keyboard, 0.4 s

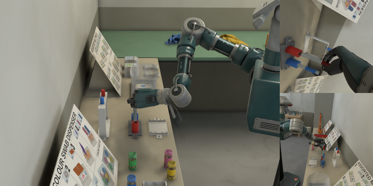R -9 688 1249, -40 37 84, -90 -1 -43, 10, tips 16 35 124, 24 60 125, 7 59 125, -10 42 56, -22 42 51. Base. Camera 854, 1 46 89, 100 -1 0

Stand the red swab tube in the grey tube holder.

> f13 w1 l1 x10
